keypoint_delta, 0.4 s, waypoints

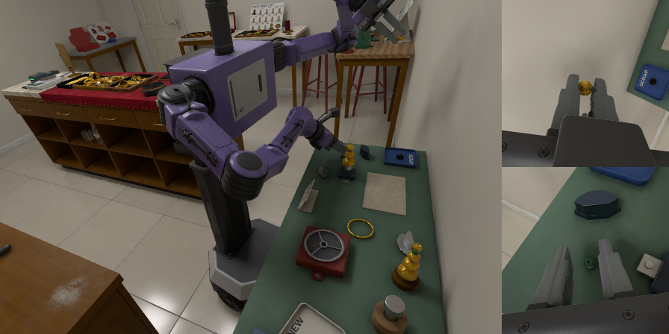R 254 533 804, 73 66 18, 23 0 -97, 30. L 370 180 778, 57 62 -55, -63 75 19, 16. Base. Camera 578, -7 58 81, 99 13 0

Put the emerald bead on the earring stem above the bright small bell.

R507525502503498495501498507 L500500500503497499497503501 B500500500
